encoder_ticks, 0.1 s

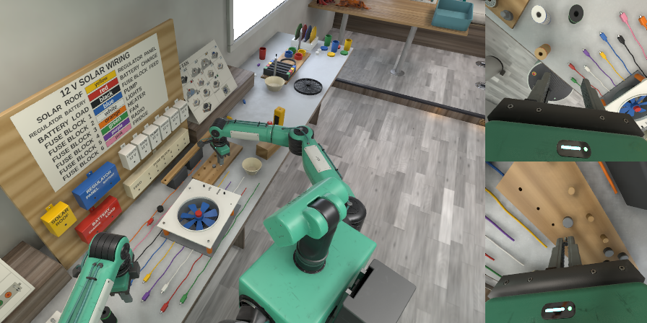R joints 88 37 -96 62 92 -82 -51, 748 -341 46, 0 0 -100, 97 -25 0, 8. L joints 121 72 -99 128 110 -101 -74, 409 333 253, 0 1 -100, 76 -65 -1, 56. Torso joints 581. Base. Camera -97 416 1160, 48 -52 -70, -73 -68 1
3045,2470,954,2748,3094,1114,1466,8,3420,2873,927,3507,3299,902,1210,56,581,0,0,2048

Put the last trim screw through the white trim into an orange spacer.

3068,2474,964,2754,3099,1084,1468,0,3417,2874,925,3510,3295,905,1210,56,584,0,0,2048
